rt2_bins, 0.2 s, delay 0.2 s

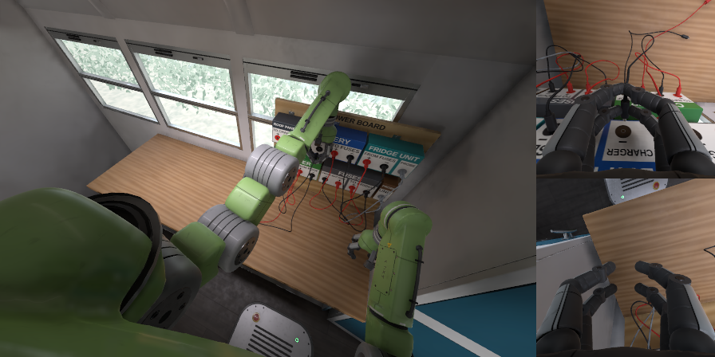R 414 -178 222, 1 0 -100, 24 97 0, 26, tips 19 -21 147, 18 21 147, -18 21 147, -18 -21 146. L 648 72 376, -5 0 -100, -1 100 0, 0, tips 18 2 145, 18 -6 147, -18 -11 145, -18 11 145. Base. Camera 105 31 861, 59 26 -76, 40 -92 0

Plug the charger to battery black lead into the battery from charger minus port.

0 128 128 128 128 128 128 202 128 128 128 128 128 128 128 128 128 128 128 128 133 128 128 128 128 128 255 128 128 128 128 128 128 128 128 128 128 128 128 128 128 128
